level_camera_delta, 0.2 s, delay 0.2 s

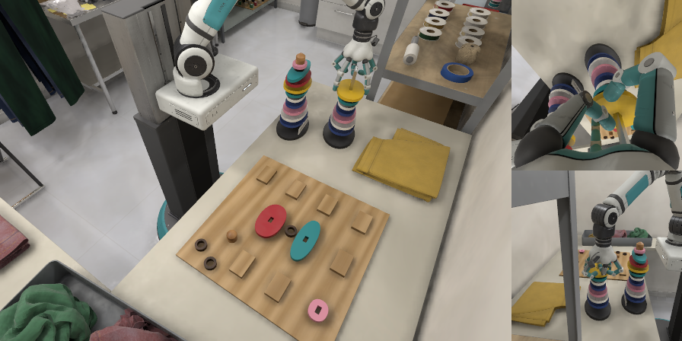R 349 635 986, -2 99 -10, -23 -10 -97, 117, tips 0 28 100, 26 -8 108, 52 68 146, -53 68 147, -26 -8 108. Base. Camera 842, 0 76 65, 100 0 0

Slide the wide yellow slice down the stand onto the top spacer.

R499499500500500500522t500499501i499500501m510514492r490514492l501501500 B500500500
